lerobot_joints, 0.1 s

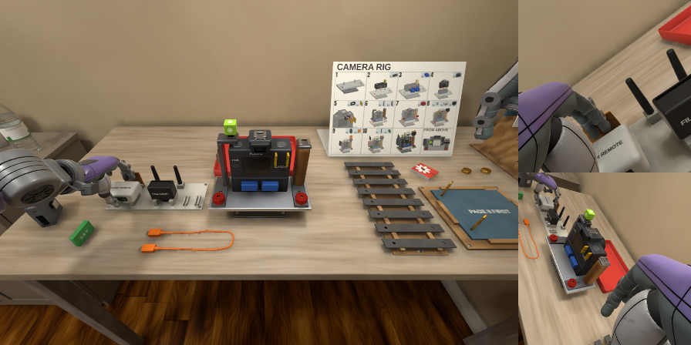R joints 154 83 -83 120 114 -85 4, 388 -272 320, 0 0 -100, 76 64 0, 22, tips 15 21 124, 15 72 125, 6 43 74, -10 40 66. L joints 84 73 -64 104 44 -43 46, 588 350 49, 23 0 -97, -97 0 -23, 64, tips 15 -7 125, 24 -86 126, 6 -86 125, -10 -40 66. Torso joints 369. Base. Head 0 40. Camera 189 0 438, 77 0 -64, 0 -100 0
{"right_j1.pos": 154.1, "right_j2.pos": 82.9, "right_j3.pos": -82.6, "right_j4.pos": 119.6, "right_j5.pos": 113.7, "right_j6.pos": -85.3, "right_j7.pos": 3.9, "right_grip.pos": 23, "right_thumb_x.pos": 14.8, "right_thumb_y.pos": 21.1, "right_thumb_z.pos": 124.0, "right_index_x.pos": 15.5, "right_index_y.pos": 72.4, "right_index_z.pos": 125.4, "right_middle_x.pos": 6.0, "right_middle_y.pos": 43.2, "right_middle_z.pos": 73.8, "right_ring_x.pos": -9.8, "right_ring_y.pos": 40.0, "right_ring_z.pos": 66.0, "left_j1.pos": 84.5, "left_j2.pos": 72.6, "left_j3.pos": -64.0, "left_j4.pos": 104.0, "left_j5.pos": 44.3, "left_j6.pos": -42.8, "left_j7.pos": 46.0, "left_grip.pos": 67, "left_thumb_x.pos": 15.1, "left_thumb_y.pos": -7.3, "left_thumb_z.pos": 124.6, "left_index_x.pos": 23.5, "left_index_y.pos": -86.2, "left_index_z.pos": 125.7, "left_middle_x.pos": 6.4, "left_middle_y.pos": -86.2, "left_middle_z.pos": 125.3, "left_ring_x.pos": -9.9, "left_ring_y.pos": -40.4, "left_ring_z.pos": 66.4, "t1.pos": 369.4, "forward.pos": 0.0, "left.pos": 0.0, "turn_left.pos": 0.0, "pan.pos": 0.0, "tilt.pos": 40.0}

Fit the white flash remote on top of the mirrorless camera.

{"right_j1.pos": 154.1, "right_j2.pos": 82.9, "right_j3.pos": -82.6, "right_j4.pos": 119.6, "right_j5.pos": 113.7, "right_j6.pos": -85.3, "right_j7.pos": 3.9, "right_grip.pos": 23, "right_thumb_x.pos": 14.5, "right_thumb_y.pos": 20.8, "right_thumb_z.pos": 124.0, "right_index_x.pos": 15.7, "right_index_y.pos": 72.6, "right_index_z.pos": 125.4, "right_middle_x.pos": 5.9, "right_middle_y.pos": 43.5, "right_middle_z.pos": 73.8, "right_ring_x.pos": -9.8, "right_ring_y.pos": 39.8, "right_ring_z.pos": 65.6, "left_j1.pos": 84.2, "left_j2.pos": 72.4, "left_j3.pos": -64.0, "left_j4.pos": 103.9, "left_j5.pos": 43.8, "left_j6.pos": -42.6, "left_j7.pos": 46.2, "left_grip.pos": 67, "left_thumb_x.pos": 15.4, "left_thumb_y.pos": -6.9, "left_thumb_z.pos": 124.3, "left_index_x.pos": 24.3, "left_index_y.pos": -86.4, "left_index_z.pos": 125.7, "left_middle_x.pos": 6.4, "left_middle_y.pos": -86.8, "left_middle_z.pos": 125.3, "left_ring_x.pos": -9.8, "left_ring_y.pos": -40.4, "left_ring_z.pos": 66.5, "t1.pos": 369.4, "forward.pos": 0.1, "left.pos": -0.2, "turn_left.pos": 0.0, "pan.pos": 0.0, "tilt.pos": 40.0}
